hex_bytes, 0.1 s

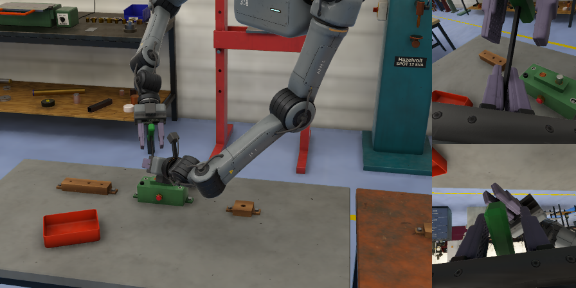R -194 732 1630, 10 67 -73, 99 4 17, 46. L -203 784 1600, -60 26 76, 78 40 48, 10. Base. Camera 971, 0 41 91, 100 0 0

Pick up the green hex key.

800800800800800800E7B800800800800800800FFF800800800
